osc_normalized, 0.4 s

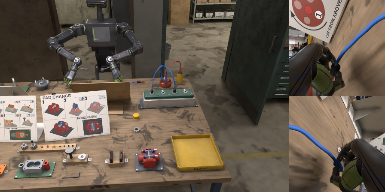R 561 -270 49, 1 -43 -90, 99 -11 6, 4, tips 17 33 106, 18 60 108, 6 44 64, -10 41 57, -22 41 51. L 568 179 54, 2 53 -85, -100 1 -2, 6, tips 18 -32 106, 18 -62 108, 6 -45 63, -10 -42 56, -22 -41 51. Base. Camera 2368 259 1106, -83 6 -55, 7 100 0

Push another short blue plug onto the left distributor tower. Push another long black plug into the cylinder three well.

[-0.039, 0.130, 0.254, 0.410, -0.145, -0.139, 1.00, 0.000, 0.000, 0.000, 0.000, 0.000, 0.000, 0.000, 0.007, -0.009, -0.003, 0.006, -0.003, -0.002, 0.005, -0.007, -0.072, -0.022, 0.284, -0.431, -0.015, 0.034, 1.00, 0.000, 0.000, 0.000, 0.000, 0.000, 0.000, 0.000, 0.000, 0.000, -0.006, -0.008, -0.005, -0.002, -0.006, -0.004, 0.000, 0.000, 0.000]
